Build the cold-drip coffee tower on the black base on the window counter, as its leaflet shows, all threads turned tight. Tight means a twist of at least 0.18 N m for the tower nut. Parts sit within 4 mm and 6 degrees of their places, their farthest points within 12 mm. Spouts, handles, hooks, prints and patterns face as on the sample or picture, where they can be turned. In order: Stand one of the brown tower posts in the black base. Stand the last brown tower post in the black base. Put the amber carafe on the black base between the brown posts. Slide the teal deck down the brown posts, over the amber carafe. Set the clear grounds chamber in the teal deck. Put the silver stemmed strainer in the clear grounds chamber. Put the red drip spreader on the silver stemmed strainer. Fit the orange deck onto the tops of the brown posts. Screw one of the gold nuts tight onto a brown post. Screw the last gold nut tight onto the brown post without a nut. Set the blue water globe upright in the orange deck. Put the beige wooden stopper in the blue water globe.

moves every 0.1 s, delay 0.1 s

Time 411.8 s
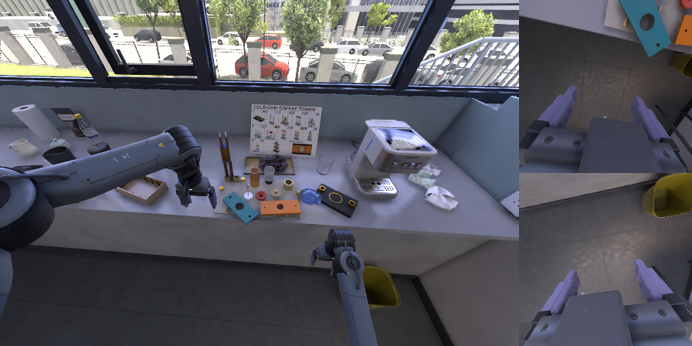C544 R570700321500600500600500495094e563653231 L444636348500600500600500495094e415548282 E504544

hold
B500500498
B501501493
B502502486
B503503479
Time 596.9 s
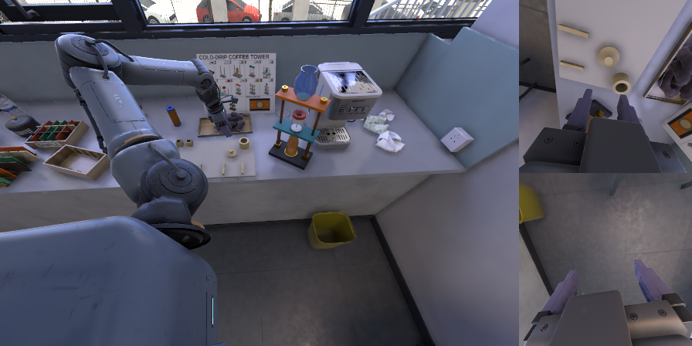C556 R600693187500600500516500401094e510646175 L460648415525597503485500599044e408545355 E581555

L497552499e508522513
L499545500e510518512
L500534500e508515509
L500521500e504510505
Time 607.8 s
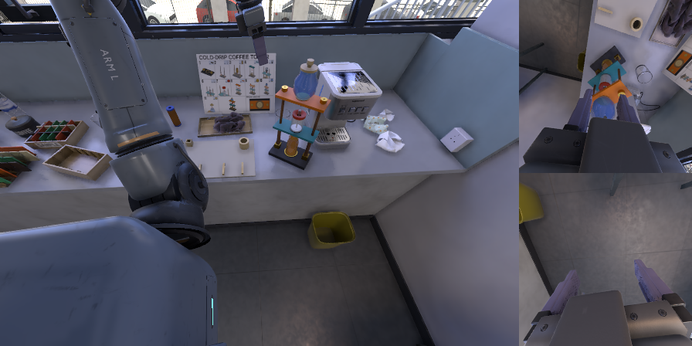C556 R600693187500600500516500401094e510646175 L500559405523597504485500599043e437504343 E581555

hold
hold
hold
hold
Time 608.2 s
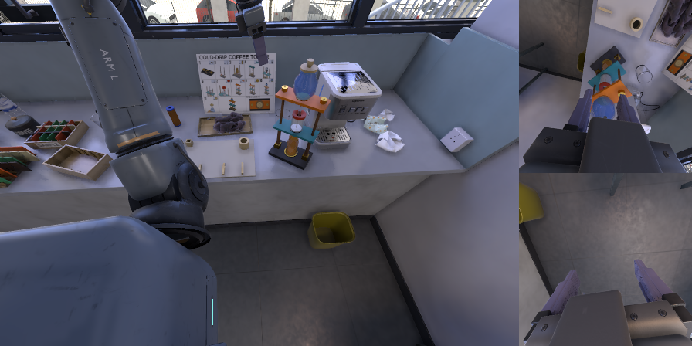C556 R600693187500600500516500401094e510646175 L500559405523597504485500599043e437504343 E581555

done
